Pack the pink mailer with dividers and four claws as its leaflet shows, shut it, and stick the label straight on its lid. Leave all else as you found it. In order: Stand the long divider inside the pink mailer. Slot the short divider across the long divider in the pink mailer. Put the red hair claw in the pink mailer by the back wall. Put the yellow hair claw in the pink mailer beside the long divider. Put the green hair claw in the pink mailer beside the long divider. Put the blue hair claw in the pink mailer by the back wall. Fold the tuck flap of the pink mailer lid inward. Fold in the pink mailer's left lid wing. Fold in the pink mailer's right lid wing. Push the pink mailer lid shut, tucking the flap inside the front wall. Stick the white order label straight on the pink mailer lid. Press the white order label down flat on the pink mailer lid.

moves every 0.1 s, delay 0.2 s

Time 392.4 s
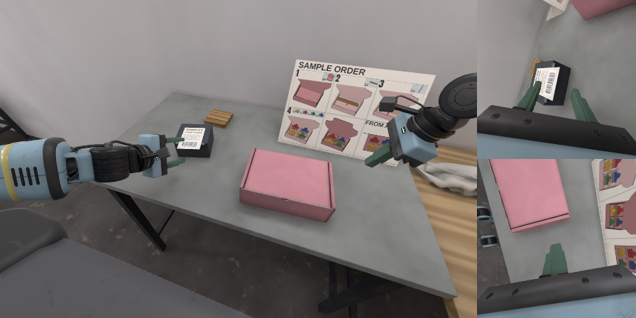C545 R582591337475595519529489595000e623532255 L456606363546551573498583444058e368553286 E519546

hold
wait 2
L500501499
hold
hold
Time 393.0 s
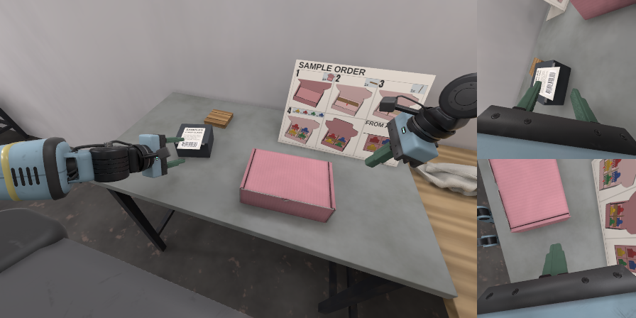C545 R583591337475595519529489595000e623532255 L456606364546551573498583444058e369553286 E519546

hold
L505500505
L509500511
L509500515
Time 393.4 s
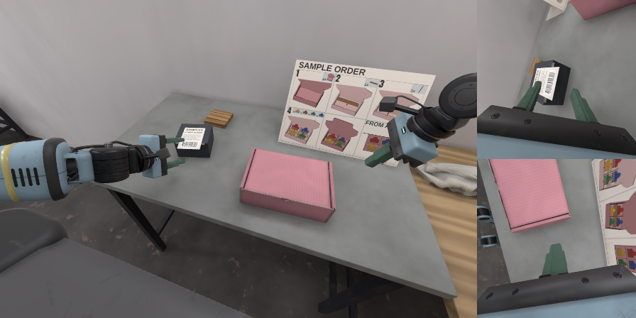C545 R582591337475595519529489595000e623532255 L456606363546551573498583444058e369553286 E519546

L505500517
L503499517
L501499515
L500500509
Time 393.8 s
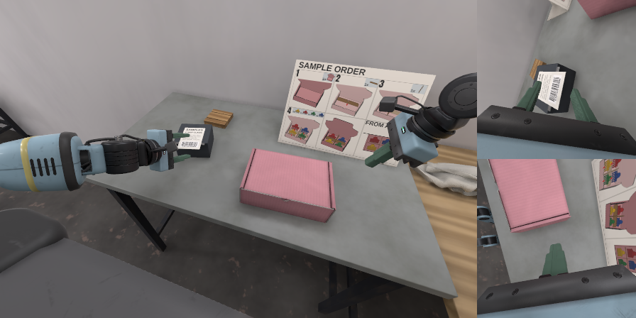C545 R582591337475595519529489595000e623532255 L459607370546551573498583444058e372555290 E519546

hold
L500500500
L500500500500500501460
L500500500500500501460
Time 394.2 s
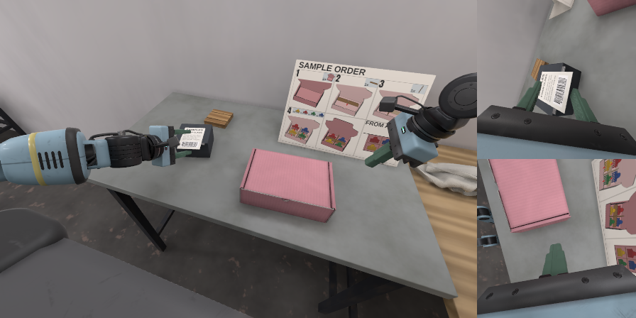C545 R582591337475595519529489595000e623532255 L459606373546551573498583444058e373555292 E519546

L500500500500500500460
L500500500500500500460
L500500500500500500472
hold
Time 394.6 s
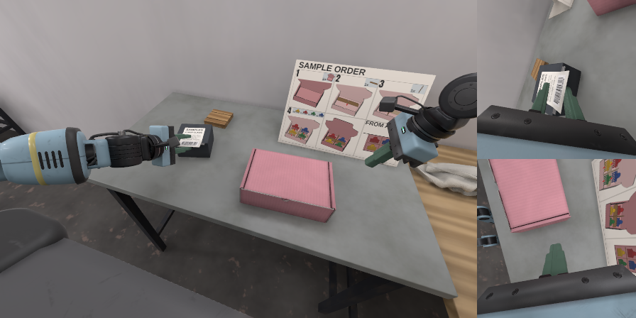C545 R582591337475595519529489595000e623532255 L459606373546551573498582443021e374555292 E519546

hold
hold
hold
hold
L500488499
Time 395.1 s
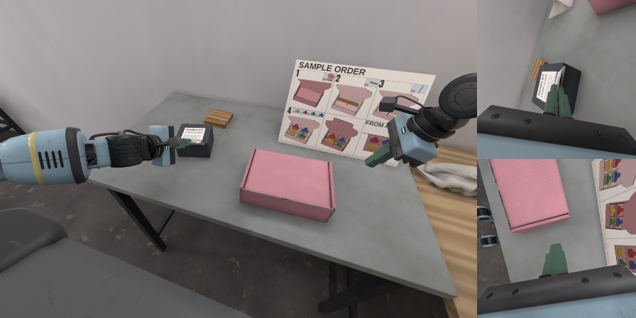C545 R582591337475595519529489595000e623532255 L459606374546551573498582443000e374555292 E519546

L500476499
L500469499
L499467500
L502466499
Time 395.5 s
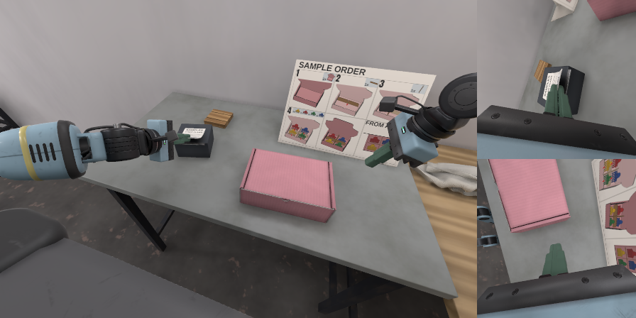C545 R582591337475595519529489595000e623532254 L459600373546551573498582443000e373553292 E519546

L504468498
L515473494499502500500
L528479490499503500500
L540489485499503500500e516498520
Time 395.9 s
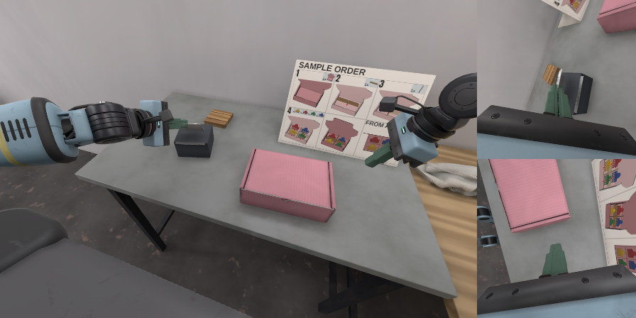C545 R582591337475595519529489595000e623532255 L461586373546551573498582443000e372549291 E519546

L545498482499504500500e522499524
L547501481499504500500e526502526
L548502481498504500500e529504527
L548502481498504500500e531505526
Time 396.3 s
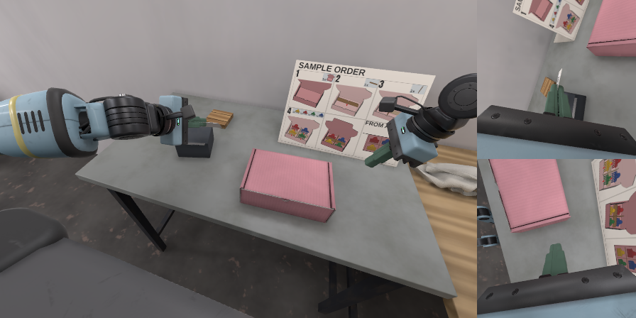C545 R582591337475595519529489595000e623532255 L478582366550552569494581442000e378548299 E519546

L548501481499504500500e534504525
L548502481499504500500e536504524
L547502481499504500500e538504522
L547502481499504500500e540504520
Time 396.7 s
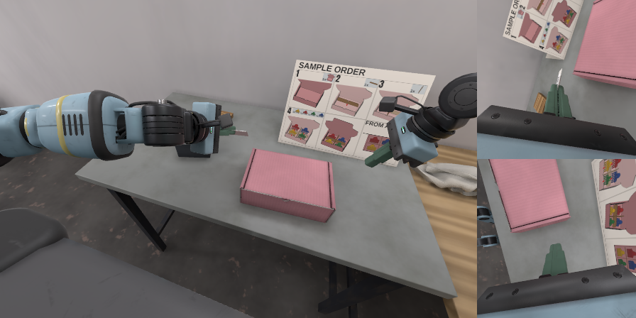C545 R582591337475595519529489595000e623532255 L499583358554554565491580441000e392550310 E519546

L547501481498504500500e542503518
L547502481498504500500e543504515
L547501481499504500500e544503513
L542502483499504500500e540503509
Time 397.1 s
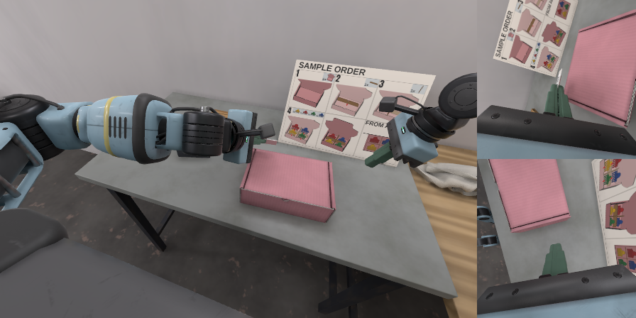C545 R582591337475595519529489595000e623532255 L520583350557556560487579440000e409551319 E519546

L535501485499503500500e534502506
L520499491e520500503
L506501497
hold
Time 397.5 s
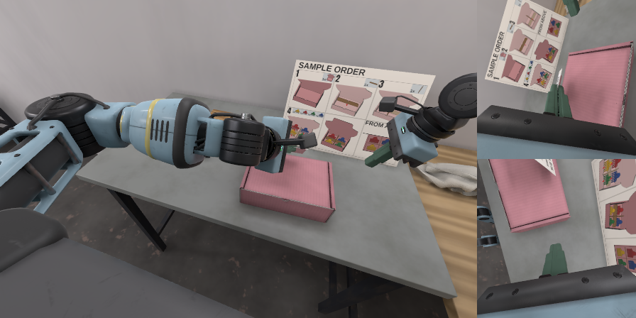C545 R582591337475595519529489595000e623532255 L537584344560556556484578439000e426553324 E519546

hold
L500500500
hold
L500504499
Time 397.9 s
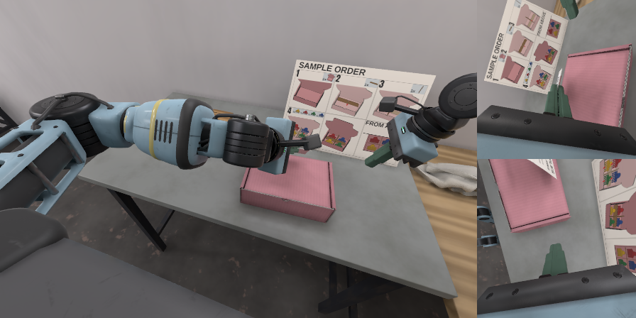C545 R582591337475595519529489595000e623532255 L537584344560556557484578439000e428553324 E519546

L499513497
L499519495
L498520493
L498519491500500501500
L497518489
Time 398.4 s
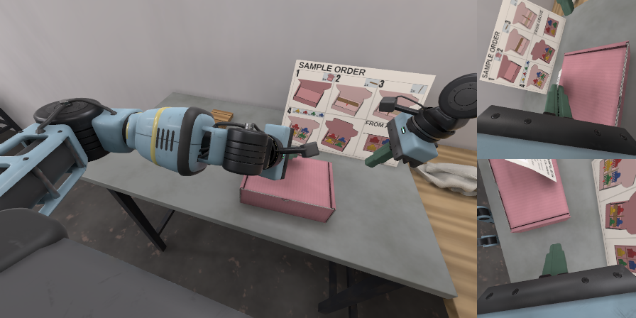C545 R582591337475595519529489595000e623532255 L537589342560556556484578439000e428556324 E519546

L497516489
L497515490
L498511493
hold
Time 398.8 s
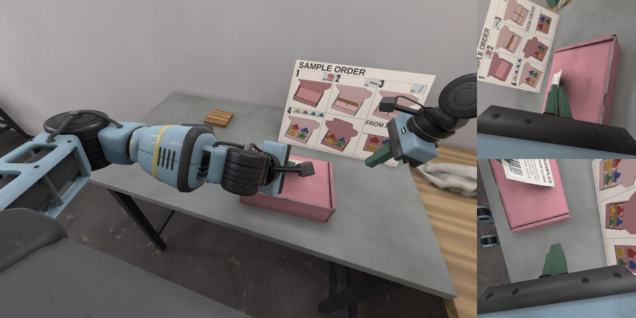C545 R582591337475595519529489595000e623532255 L536597338560557556484578439000e428561323 E519546

hold
L500500500
hold
R492502503 L499503499
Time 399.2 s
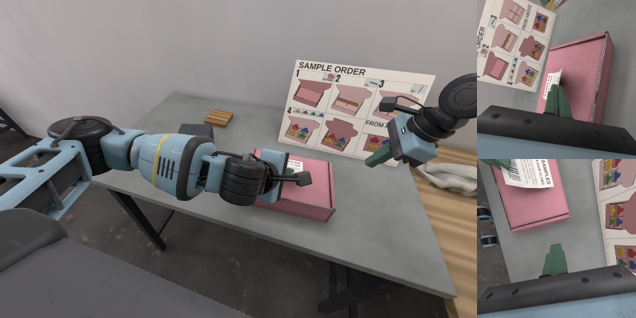C545 R582591337475595519529489595000e623532255 L535599336560557556484578439000e428563322 E519546

R479504508 L499508498
R465507513 L498512498e499504499
R457508517 L498513498
R453509518e473501526 L499511498
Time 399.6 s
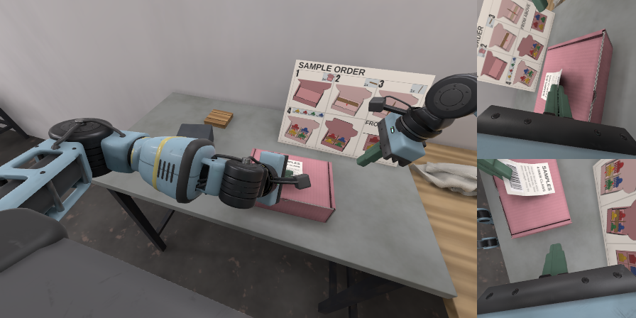C545 R576593339475595519529489595000e621532257 L535602335560557556484578439000e427564322 E519546

R453510518e470500526 L500511498
R453510518 L500507499
R453510517501499500500 L500504499
R457510516
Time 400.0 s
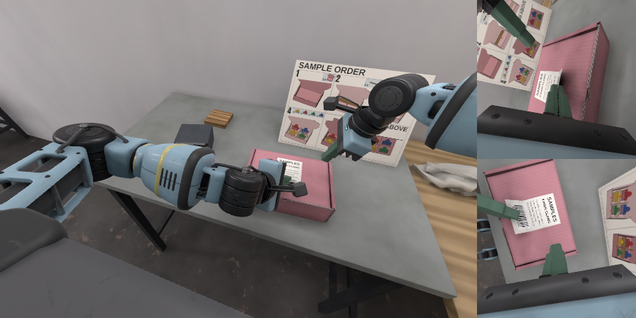C545 R556597347475595519529489595000e610533268 L535607335560557557484578439000e427567321 E519546

R466514513 L500502500500500500500
R478517509e481507510
R491519504
R499518501
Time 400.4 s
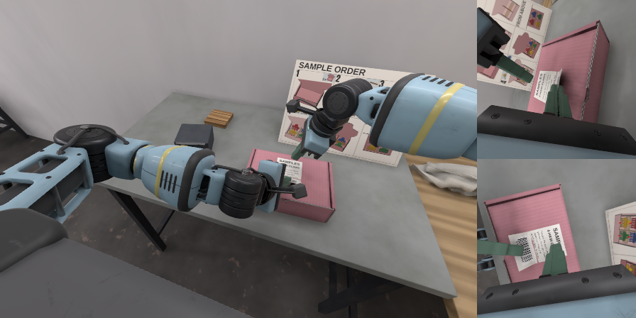C545 R539602353475595519528488595000e596537278 L535607335560556557484578440000e428567321 E519546

R501515500
R500509500
hold
hold
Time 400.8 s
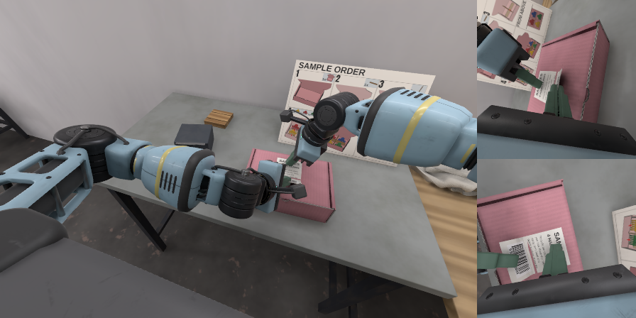C545 R538609353475595519528488595000e593541279 L535607335560556557484578440000e427568321 E519546

L500499501499500500513
L500498502
L497496498
L493498491
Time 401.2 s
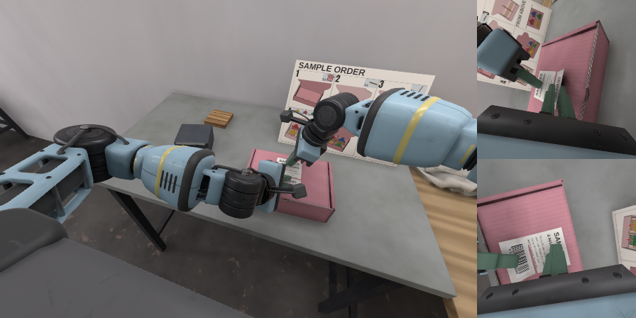C545 R538609353475595520528488595000e593541279 L535606335560556557484578440013e427568321 E519546

L490497485
L488497487
L485493490496498502500
L479489494492495504500
